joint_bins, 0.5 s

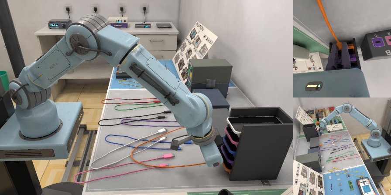R joints 33 49 11 80 -3 34 -40, 683 -271 44, 42 0 -91, 0 100 0, 11. Torso joints 489. Base. Camera 461 -761 532, 4 87 -48, 100 -4 0

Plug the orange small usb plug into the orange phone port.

124 134 126 115 125 136 129 0 128 128 128 128
